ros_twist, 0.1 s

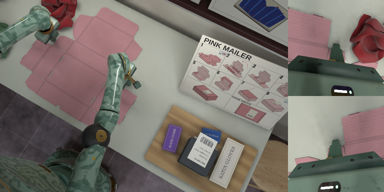R 631 -89 13, 1 -12 -99, -100 1 -1, 0. L 633 327 13, 0 12 -99, 100 0 0, 0. Base. Camera 382 -338 1135, 20 14 -97, 52 -86 -1

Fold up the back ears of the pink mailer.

right_twist: {linear: {x: 0.000, y: 0.000, z: 0.000}, angular: {x: 0.00, y: 0.00, z: 0.00}}
right_gripper: {position: 0.000}
left_twist: {linear: {x: 0.000, y: 0.000, z: 0.000}, angular: {x: 0.00, y: 0.00, z: 0.00}}
left_gripper: {position: 0.000}
cmd_vel: {linear: {x: 0.000, y: 0.000}, angular: {z: 0.00}}
